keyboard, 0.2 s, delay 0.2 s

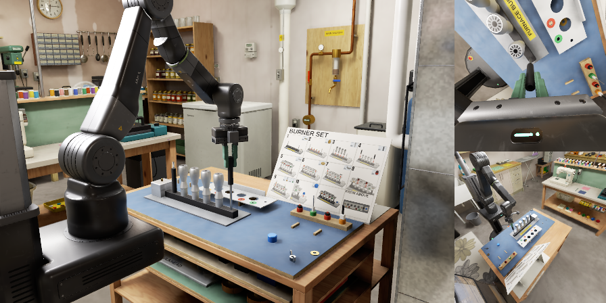R 3 320 1213, 0 100 0, 95 0 31, 17. Base. Camera 524, 0 22 97, 100 2 0

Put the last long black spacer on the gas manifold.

> f23 x4
